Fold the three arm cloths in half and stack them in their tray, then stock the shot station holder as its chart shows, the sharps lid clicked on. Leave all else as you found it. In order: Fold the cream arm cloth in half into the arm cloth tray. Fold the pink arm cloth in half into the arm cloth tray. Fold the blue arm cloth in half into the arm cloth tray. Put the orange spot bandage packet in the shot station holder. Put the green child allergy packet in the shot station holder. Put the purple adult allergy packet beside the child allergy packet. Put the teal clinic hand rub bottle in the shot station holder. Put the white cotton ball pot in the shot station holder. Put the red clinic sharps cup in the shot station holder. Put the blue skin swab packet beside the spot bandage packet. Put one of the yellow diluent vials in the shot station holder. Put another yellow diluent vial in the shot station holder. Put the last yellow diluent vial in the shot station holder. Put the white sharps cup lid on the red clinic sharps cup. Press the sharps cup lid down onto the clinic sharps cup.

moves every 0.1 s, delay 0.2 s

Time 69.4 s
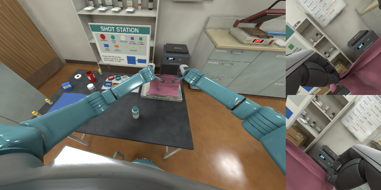C551 R563610383505591540511459591000t518544622i521556623m504545624e595570278 L515612390505591540488541409000t515446622i521437625m504440623e449584305

R502513512 L502513512
R502513512502500500500 L501513512502500500500
R502513512 L501512512
R502512512502500499500 L501511512502500500500
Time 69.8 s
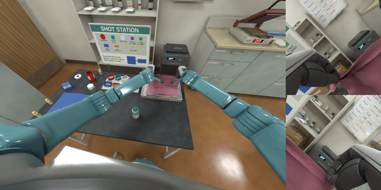C551 R564616389505590542511457590000t518544622i521556623m504545624e589572280 L515617395505590542488543410000t515446622i521437625m504440623e453583305

R501510511 L502510511
R501508508 L501509508
R501506506501500500500 L501506506
R501504504 L501504504501500500500
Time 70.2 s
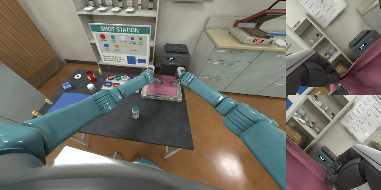C551 R565620393506590544511455589000t518544622i521556623m504545624e582572282 L516621399505590544488544411000t515446622i521437625m504440623e458581306

R500503503 L500503503
hold
hold
hold
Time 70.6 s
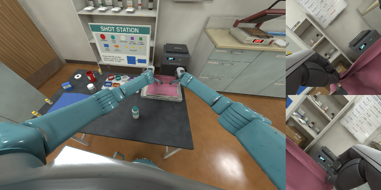C551 R565622395506589545511455588000t518544622i521556623m504545624e579572284 L516623402505589545488545412000t515446622i521437625m504440623e460579306

hold
R500500499 L500501499
R500501498499500500500 L500501498499500500500
R500501496498500500500 L499500496498500500500
R500501494497500501500 L499500494497500500500
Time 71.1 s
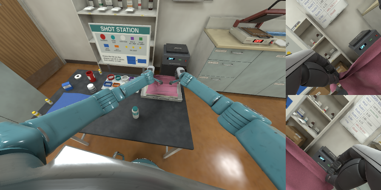C551 R565622395506589545511455589000t518544622i521556623m504545624e579572284 L516623401505589545488545412000t515446622i521437625m504440623e461580306

R499501492496501501500 L499501492496500500500
R499502490495501501500 L498501491495500501500
R498502489495500501500e510496498 L498501489494500501500
R499503488494500501500e511496498 L498502487494500500500
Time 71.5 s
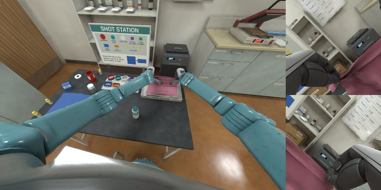C551 R564623392505591540512459591000t518544622i521556623m504545624e581572283 L516624398505591541488541410000t515446622i521437625m504440623e459581306

R499503487493500501500 L499502487494500500500
R499504486493500501500 L498503487493500501500e492501501
R498503487494500501500 L498502488493500501500
R498504487493500501500 L498503487493501501500
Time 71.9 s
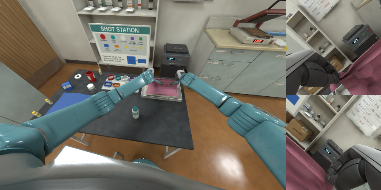C551 R564624386504595532513468594000t518544622i521556623m504545625e585571282 L515625393505594532488533406000t515446622i521437625m504440623e456583305

R498505488493500501500 L498505487493500501500
R499506488493500501500 L498506488494500501500
R499508488493500501500 L499507488494500501500
R499508488494500500500 L499508488493500501500
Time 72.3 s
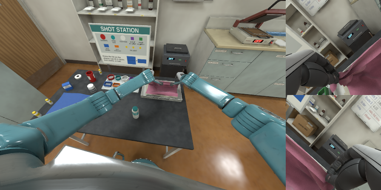C551 R563626381503597523513477596000t518544622i521556623m504545625e588571281 L514626387503597523487523404000t515446622i521437625m504440623e453583305

R498508488494500500500 L499507488493500501500
R498508488493500501500 L499508489493500501500
R498508489493500501500 L498509489493500501500
R499509491493500501500 L498509490494500501500
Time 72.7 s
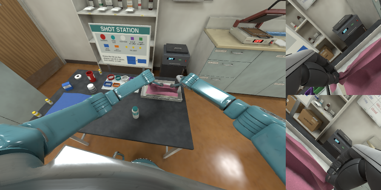C551 R563629376502599515513484598000t518544622i521556623m504545625e590572280 L514629382502599515487515402000t515446622i521437625m504440623e453584304

R499510492494500501500 L499509491494500501500
R499509493495500501500 L499509493495500500500
R499508494496500501500 L499508494495500500500
R499506496496500500500 L499507496496500501500
